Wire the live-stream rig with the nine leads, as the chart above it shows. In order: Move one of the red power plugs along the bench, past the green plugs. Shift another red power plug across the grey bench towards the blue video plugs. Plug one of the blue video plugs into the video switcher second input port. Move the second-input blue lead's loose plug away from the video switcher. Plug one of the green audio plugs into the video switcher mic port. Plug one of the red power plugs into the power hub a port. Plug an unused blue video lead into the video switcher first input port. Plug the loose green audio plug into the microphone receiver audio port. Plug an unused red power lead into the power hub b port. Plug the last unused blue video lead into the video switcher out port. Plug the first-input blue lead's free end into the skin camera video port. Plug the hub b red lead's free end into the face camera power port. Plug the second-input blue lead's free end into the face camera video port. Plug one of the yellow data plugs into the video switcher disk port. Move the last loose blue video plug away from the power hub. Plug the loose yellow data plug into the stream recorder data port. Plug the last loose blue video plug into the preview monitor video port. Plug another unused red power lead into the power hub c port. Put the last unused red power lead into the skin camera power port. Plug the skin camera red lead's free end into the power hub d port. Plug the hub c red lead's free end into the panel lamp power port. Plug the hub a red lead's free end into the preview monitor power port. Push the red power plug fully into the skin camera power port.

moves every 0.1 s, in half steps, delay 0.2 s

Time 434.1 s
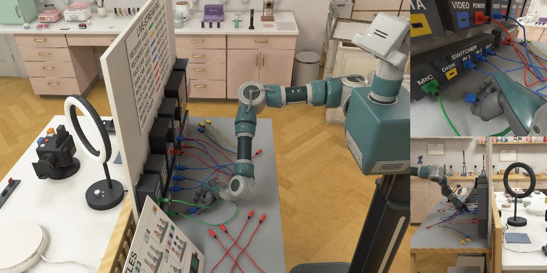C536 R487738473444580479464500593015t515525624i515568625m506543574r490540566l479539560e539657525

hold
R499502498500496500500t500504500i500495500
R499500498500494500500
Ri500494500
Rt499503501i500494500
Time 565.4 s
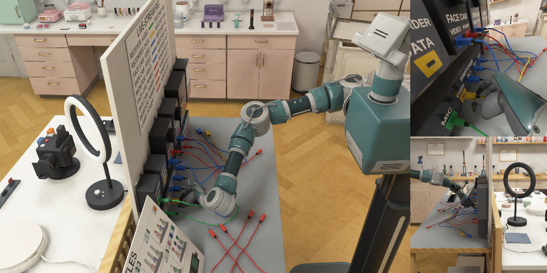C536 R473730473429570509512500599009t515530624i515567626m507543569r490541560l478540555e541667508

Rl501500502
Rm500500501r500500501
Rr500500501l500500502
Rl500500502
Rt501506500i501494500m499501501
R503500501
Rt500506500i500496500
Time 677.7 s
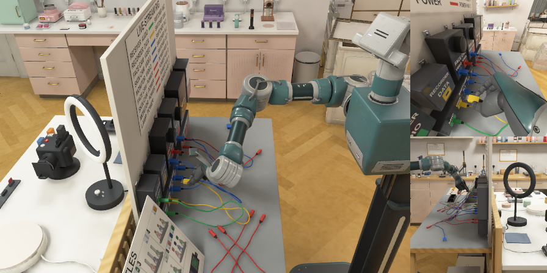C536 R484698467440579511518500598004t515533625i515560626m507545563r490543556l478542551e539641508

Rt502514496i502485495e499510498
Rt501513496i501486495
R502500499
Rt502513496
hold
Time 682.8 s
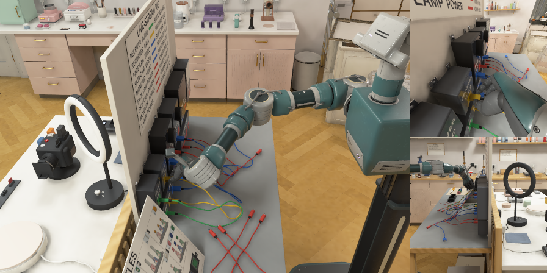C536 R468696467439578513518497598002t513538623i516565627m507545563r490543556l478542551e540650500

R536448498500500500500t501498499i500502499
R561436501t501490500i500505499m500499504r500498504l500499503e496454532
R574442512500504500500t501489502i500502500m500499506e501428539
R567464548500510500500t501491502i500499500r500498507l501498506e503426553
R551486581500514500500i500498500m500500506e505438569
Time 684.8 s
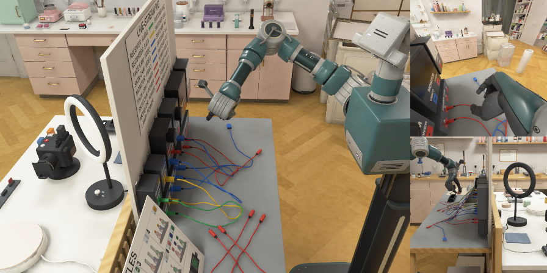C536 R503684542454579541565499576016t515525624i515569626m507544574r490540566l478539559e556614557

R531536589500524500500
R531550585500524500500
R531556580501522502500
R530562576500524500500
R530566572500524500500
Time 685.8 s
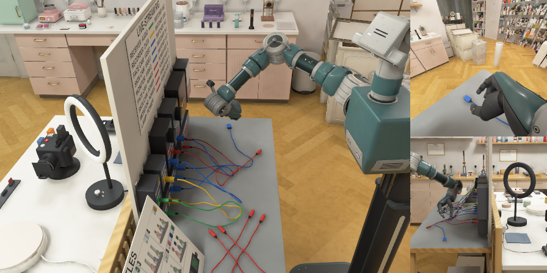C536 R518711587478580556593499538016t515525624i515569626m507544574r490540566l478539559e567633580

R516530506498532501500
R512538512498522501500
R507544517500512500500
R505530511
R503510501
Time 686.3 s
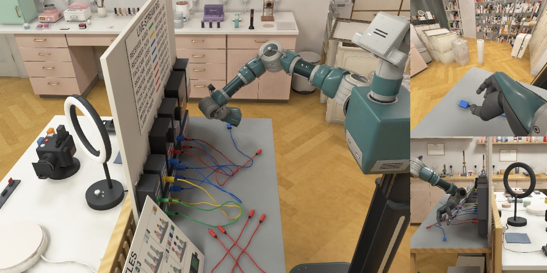C536 R523723593495580560600500509016t515525624i515569626m507544574r490540566l478539559e564641579

hold
hold
R499516518e501520502
R496534536500498500500e502536504
R498548542
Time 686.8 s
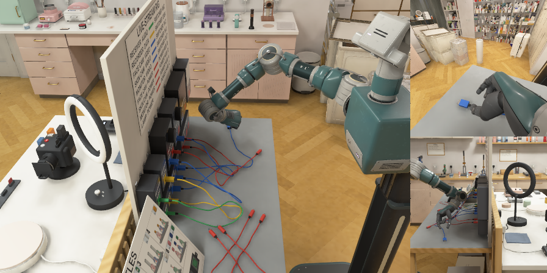C536 R523725594496580560600500508016t515525624i515569626m507544574r490540566l478539559e564643578

R499550533501498502500e499546498
R501542517e499542498
R502532506500498500500
R501516497
hold
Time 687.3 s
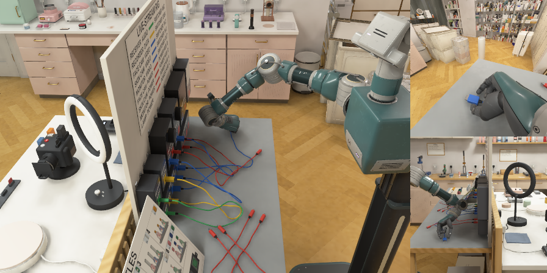C536 R522738603495580560600500509016t515525624i515569626m507544574r490540566l478539559e564653578

Rt498499500
hold
R502504499t498502500i500497500
R502502499t498504500i500494500
R503500501499500498500
Rt498504500i500493499
Rt498504500i500493500
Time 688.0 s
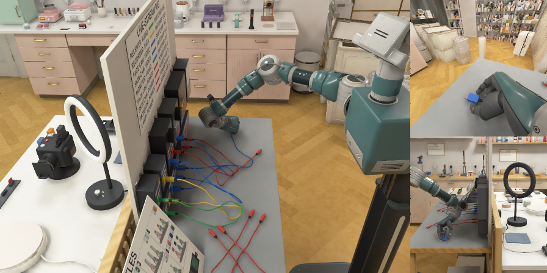C536 R522738603495580560600499510014t517526624i516568626m507544574r490540566l478539559e563655578

R504500500t498504500
Rt498503499i500496499
Rt500513496i502488495m500500498r500501498l501500499
Rt501522492i504481491m500500497r500500497l501500497
Rt501525491i504479491
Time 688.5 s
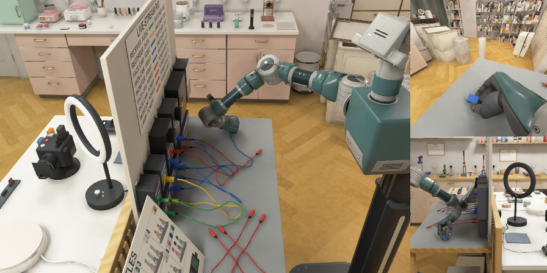C536 R522738603495580560600499510008t516529625i515561626m507544574r490540566l478539559e563655578

Rt501525491i504478491m500500497r500500497
R504498498t501524492m500500497r500500497l500500498
R504494498m500500497l500500498
R504490498m500500497r500500497l500501498
R504484498t504519493i496480491m500500497l500501498
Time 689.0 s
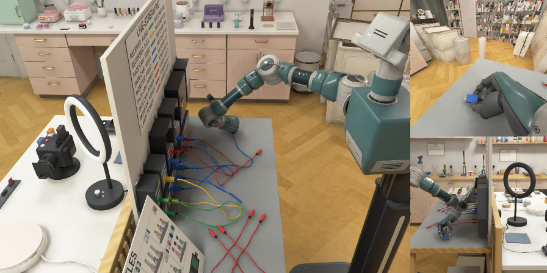C536 R522738603495580560600499510005t516531624i523559626m507544569r491540561l479540555e563655578

R503468497t507511497i494486495m500500497r500501497l500501498
R503458497t509508498i494489496m500500497l500501498
R501468497t508510497i498490496l500501498
Rt504511497i501490497m500501498r499501499
Rt499511497r499501499
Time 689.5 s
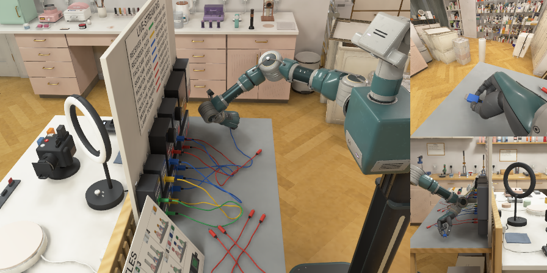C536 R522732603495580560600499510007t519530624i515560625m507544564r491541557l478541552e565651580

hold
R503496497500498500500
R501482487500490500500t499510497r500502499
R497466473501482502500
R493452462501474502500
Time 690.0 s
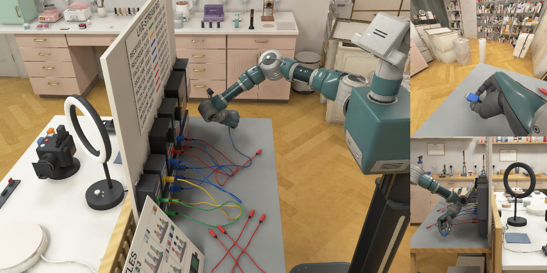C536 R521731603495580560599499511007t519531624i515561626m507545563r490542557l478542551e565651580

R489444457501466502500
R486448456501462502500
R484456457501462502500
R482464458500462500500
R481468460500462500500t499509497i502488496e502478499
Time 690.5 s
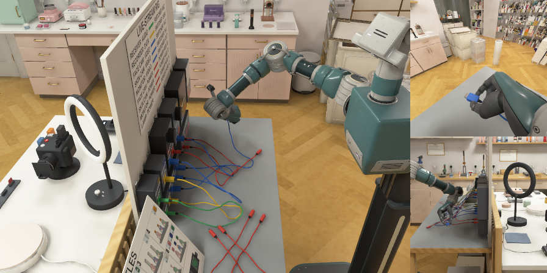C536 R518719592477580556592500539007t519531624i515561626m507545563r490543556l478542551e569643583

R479470461500462500500e504476500
R479470461500460500500e504478500
R481470460501460502500
R482470462501462502500
R479470461500462500500t499511498i502490497
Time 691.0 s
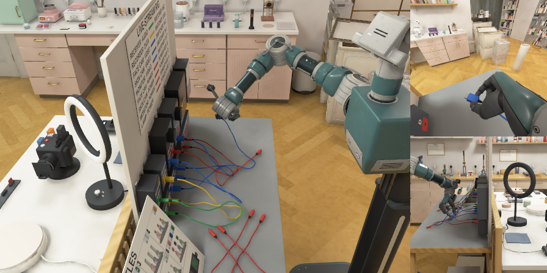C536 R511710582458580544573500569007t518530624i516560625m507545563r490543556l478542551e571636583

R478468462500462500500
R478468462501462502500
R478470462501460502500e519502514
R470472465500460500500e516506513
R459476469500462500500e509502507
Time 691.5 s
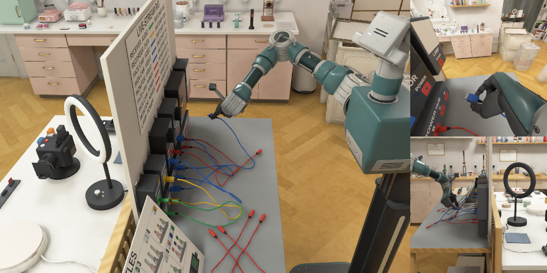C536 R505702571445579527544500590007t517530625i516561626m507545563r490543556l478542551e573632585

R445480471501464502500e501508502
R438486476501468502500e496512500
R440492486500478500500t501512497i501488496
R449496493500486500500t501514496i502485495
R472496494t500512496i501488496
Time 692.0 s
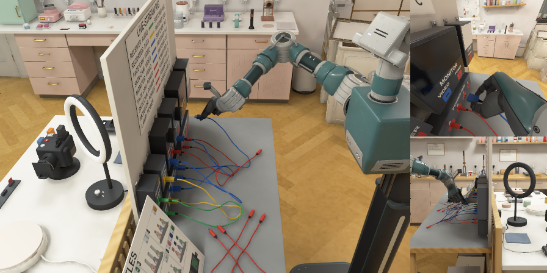C536 R493698564439579509515500599007t517530625i516561626m507545563r490543556l478542551e575634586

Rt500510497i501489497
hold
Rt501510497
Ri502489496
R497500499502498499500
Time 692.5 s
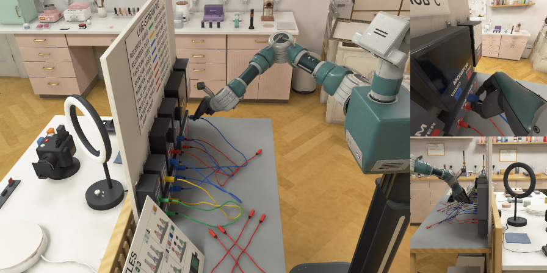C536 R485697563439579506509500600007t517531624i515561626m507545563r490543556l478542551e572634584

R490500502506494500500
R484498504508494499500
R480498504
R481498501
R487498499
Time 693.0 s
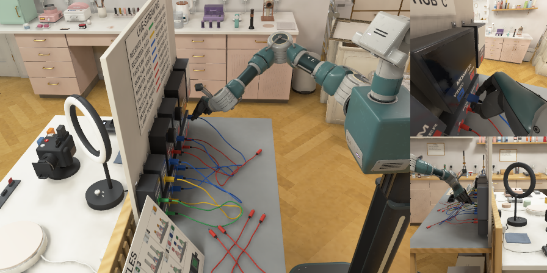C536 R483697563439579506506496600007t517530624i516560625m507545563r490543556l478542551e571634583

R491496499
R496496500
R496498502t501512496i502489496
Rt501515496i502487496
Rt502518495i502485495
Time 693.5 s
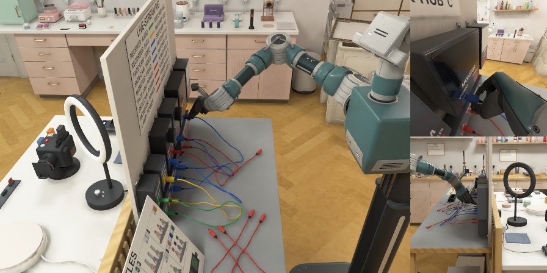C536 R480697564439579507506496600007t517530624i516560625m507545563r490543556l478542551e569634582

Rt503520494i503482493
R499498498t505521493i504479492
Rt505525491i505475489
R494498496500502500500t507535484i507466482
R489498494500508500500t506536482i507465480
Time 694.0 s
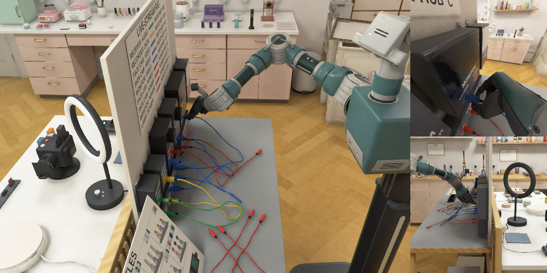C536 R479697564439579507506496600006t515531624i516560625m507545563r490543556l478542551e569634582

R489498494501510502500t507537482i508464480
R489498494501508502500
R492498497500506500500
Rt509536483
hold
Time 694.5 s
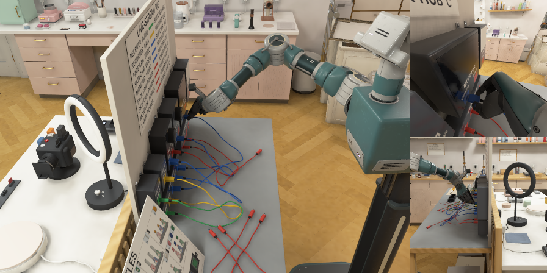C536 R479697564440579511512496599005t514532624i516560625m507545563r490543556l478542551e566634579

hold
R488498498497502503500t510538481i509462478
R486498497494504502500t510540479i509460476
hold
R488498496
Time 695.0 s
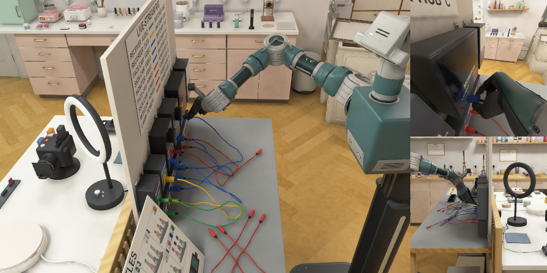C536 R479697564440580511513497599005t514532624i516560625m507545563r490543556l478542551e566634579

R490502498499500503500
R489504500
hold
R490498498
Rt512539479i510459475
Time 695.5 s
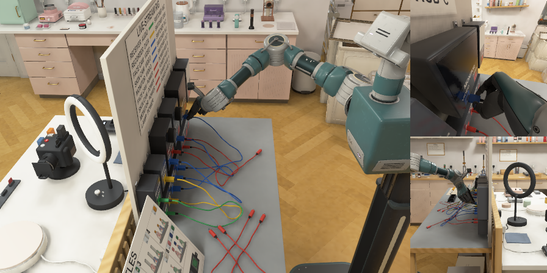C536 R478697564440580510515499599005t513533623i515561625m507545563r490543556l478542551e566634579

hold
hold
R488498496501502502500t513546472i512453468
R485498495501504502500t513547470i513452466
R483500496501506502500i513451465
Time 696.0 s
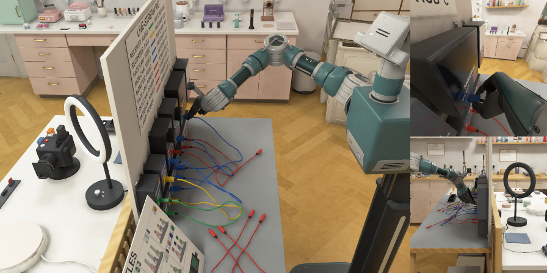C536 R478697564440580510515499599005t514533623i515561625m507545563r490543556l478542551e566634579

R482500499t513543472i514448463
Rt509542472i513447464
hold
hold
Rt512537475i513443463
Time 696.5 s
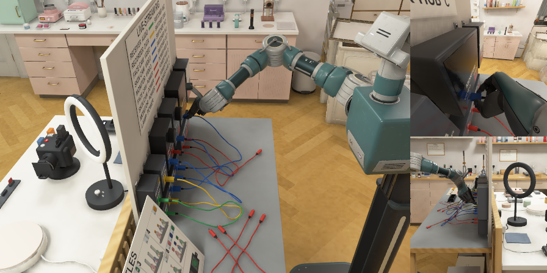C536 R477696563440579512518498598001t511541621i515568625m507545563r490543556l478542551e564634577

Rt515534478i514441462
hold
hold
R497500497500500500500t515531481i512444467
R499500498t515527485i511448473
R501500497t515523488i510451476
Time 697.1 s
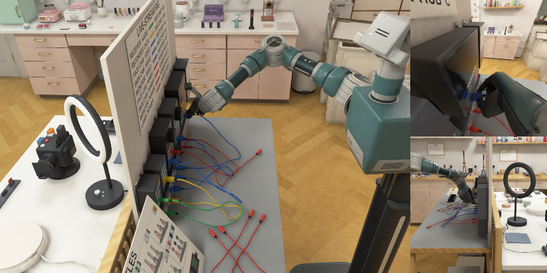C536 R476697563440579512518499598000t507544619i515570626m507545563r490543556l478542551e564634577

R503500497t514521490i509453479
R503500497t513521490i508456481
Rt512521490i508458482
Rt512523489i508460483
Ri507462484
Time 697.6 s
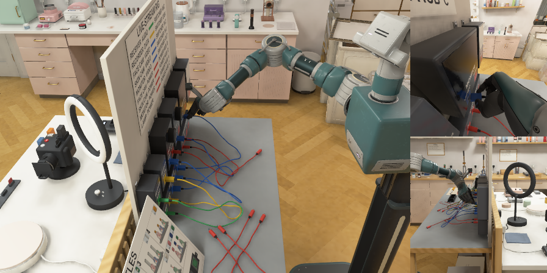C536 R477697563441580512519498598001t510541621i515568626m507545563r490543556l478542551e564634577

Rt511525489i507464485
hold
R495498498499502503500t510526488
R494498496499508503500t510528487i507465484
R492500492501516502500
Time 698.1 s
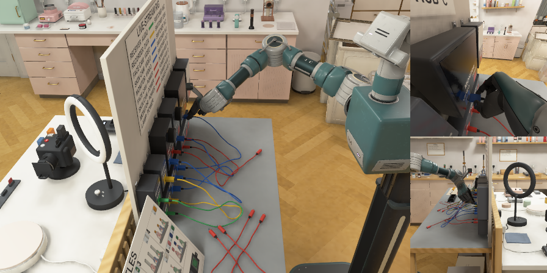C536 R478697563441580513519498598003t512536623i515564626m507545563r490543556l478542551e564634577

R492500492500520500500t511527487
R492500492500518500500
R493496494501512502500
hold
R494500500t510528487
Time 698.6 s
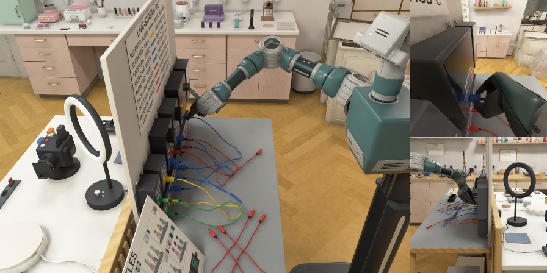C536 R478697562443580520531499595003t512536623i515564626m507545563r490543556l478542551e560634573

R494504502
hold
R494500500
hold
hold
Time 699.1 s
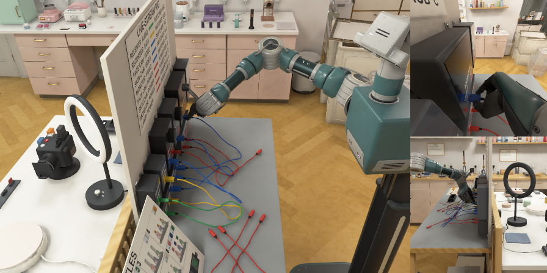C536 R478697562443579521533498594003t512536623i515564626m507545563r490543556l478542551e559635572

R491498499t511534482i508461480
R489498500t512535481i509459479
R489498500i509459478
R487500501t512535481
hold
Rt512534482
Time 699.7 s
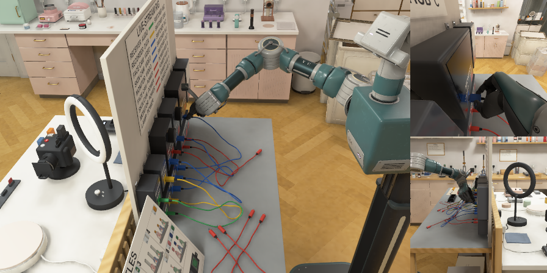C536 R477697562443579521533498594003t512537622i515564626m507545563r490543556l478542551e559635572

hold
hold
R487504501
hold
R487504499
R485502500
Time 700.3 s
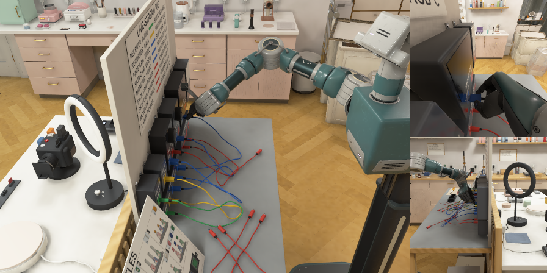C536 R477697562443579521533498594002t511537622i515564626m507545563r490543556l478542551e559635572

Rt508533483i509457476
R486500497
R487504499
R487506501
hold
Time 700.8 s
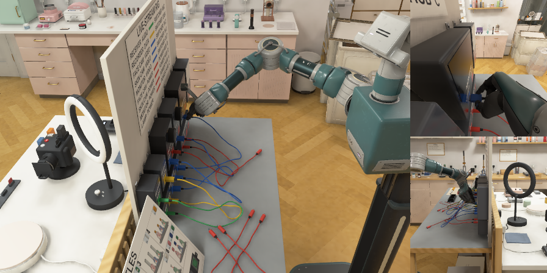C536 R477697563443579522534498594002t509538622i515565626m507545563r490543556l478542551e559635572

R490502498t513531484
hold
hold
R496500500500492500500t507516494i504475491
R500500500500484500500t499500500i500499500
R503500503501480502500t499499500i500501500
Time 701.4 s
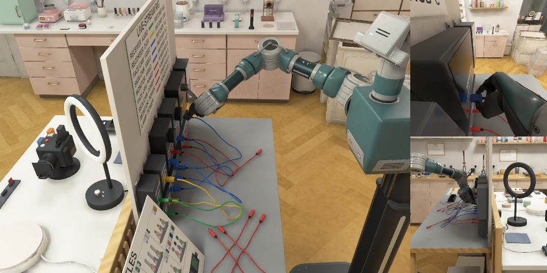C536 R477697563443579521533499594001t508539621i515565626m507545563r490543556l478542551e559635572

R506500504499482503500
R507498501501488502500
R508496499
R506496498500498500500
Rt501503499
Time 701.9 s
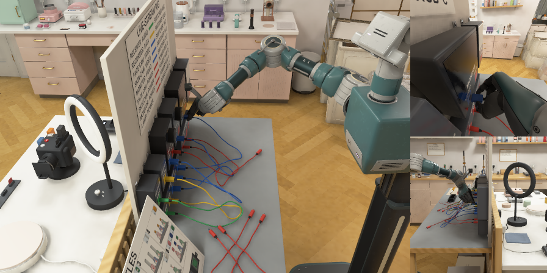C536 R477697563440579513520499598005t507536622i515567627m507545563r490543556l478542551e564635577

R504498498
Rt508500501i501489497m499499511r500497510l501497508
Rt508506500i502483495m499499509r500497507l501498506
R503498497500504500500t508513496i504477492m500500504r500499503l500499503
R498496494500510500500t505524491i504476491m500500497r500500497l500501498
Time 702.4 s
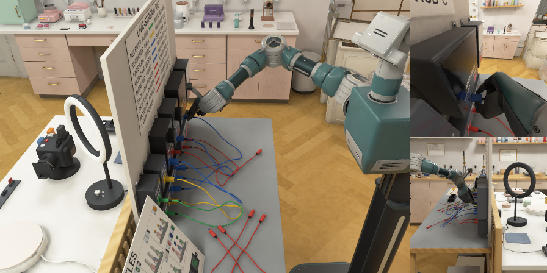C536 R477697563440579513520499598005t510534623i515565626m506543568r490541560l479540555e564634577

R495494493500512500500t504523491i503479492
R495494493501508502500t504519493i503480493m500500497r500500497l501501498
R497496497501504502500t505517495i503481494m500500497r500501497l501501498
R497498497t505514496i503483495m500500497l500501498
Rt504511497i502486496m500500497r500501498l500500498
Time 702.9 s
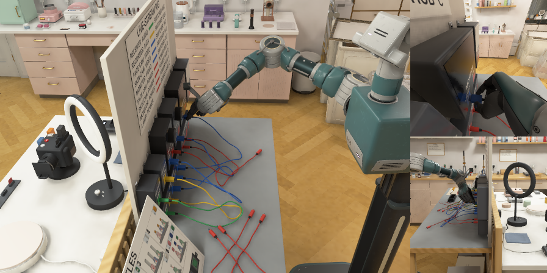C536 R477697563441579517527499596004t509535623i515563626m506544567r490541559l479540554e562634575

Rt504508498i502489497m500501498l500501498
Rt503505499i501492498r499501498
R497498497498500501500t504502500i501494498r499501500e499496498
R496498500493502503500t504501500i501495498m500500502r500500501l500499501e503498503
R496498502489504505500t505501500i501495499m500500503r500499503l500499503e508500508
R499500503t503504499i501494499m500499504r500499503
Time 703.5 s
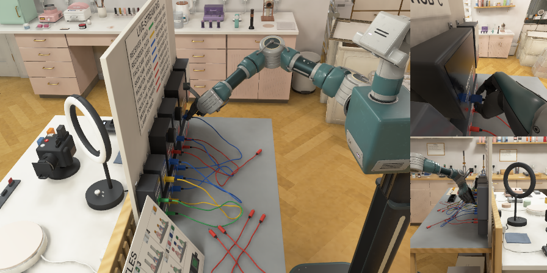C536 R477697563441579517527500596005t509534623i515564626m506545563r490542556l478542551e562634575

Rt502512497i502490498
R501498497t502519494i503484495m499500500r500501500l501500500
R500496496t501518494i502485495m500501498r500501498l501500498
Rt501511497i501487496m500500497l500501498
R503498497t502507498i501490497m500500497r500501497
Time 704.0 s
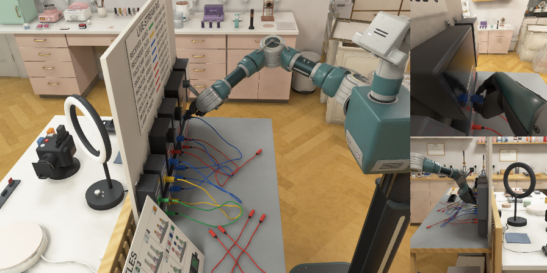C536 R476697563440579514529505596005t511533623i516563626m506544567r490541560l478541554e562634575

Rt503505499i501492498m500501498l500501499
Rt503504499i501493498r500500499l501500500
Rt503503500i500494499m500500502r500499501l501499501
Rt503502500i500495499m500499503r500499503l501499502
Rm500499504r500499503l500499503
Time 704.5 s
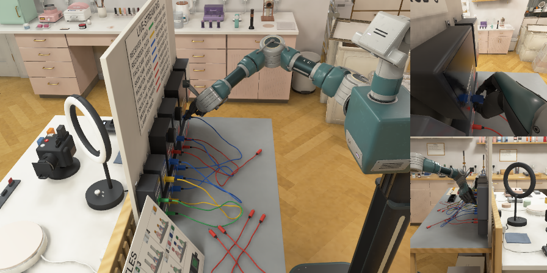C536 R476697563440579514529505596006t511533623i516563626m506545563r490543556l478542552e562634575

Rt502502500i500496499m500499504r500499503
Rr500499503l500499502
R500498500t501509498i501492498m500500503l501499502
Rt501516495i502488496m500501500r500501500l501500500
R495500498502500499500t501519493i502485495m500500498r500501498l501501498
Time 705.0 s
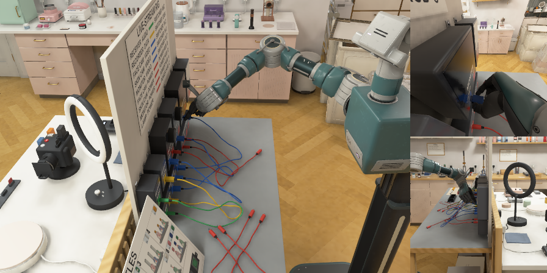C536 R476697563440579514529505596007t512531624i515563626m506543568r490541561l478540555e562634575

R490500496504502498500t502517494m500500497r500500497
R489500494506504500500t503518494i503482494m500500497r500500497l500500498
R489500494t505520493i504477492m500500497l500500498
R490498496t507521492i505474490m500500497r500501498
R491498495t507520493m500501498l500501498
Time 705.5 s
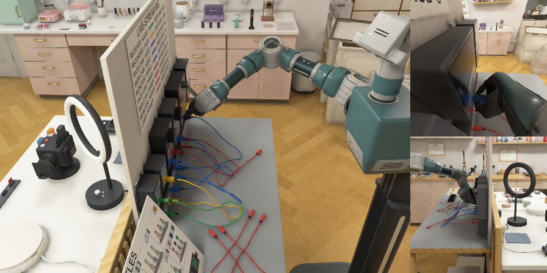C536 R475697563441579517531502595003t508536623i515564626m507544566r490541559l479541553e561634573

Rt507517494i501476491m500501498r499501498
R490500498501498502500t510514496
R492500497t509513496i495480492r499501499
Rt513511497i503480493
Rt511509498i503483494
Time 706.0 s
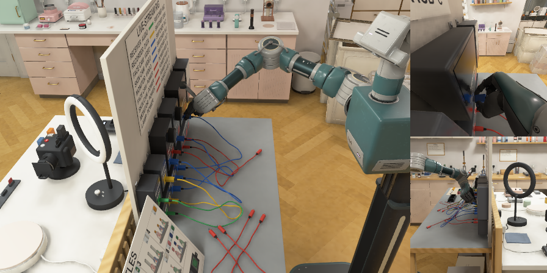C536 R474697563441579518531502595001t505538622i520563626m507545563r490542556l478541551e560634572

Rt509508499i502486496
hold
Rt507515496i502482494
Rt505515496
Rt505518494i503479492m500500501
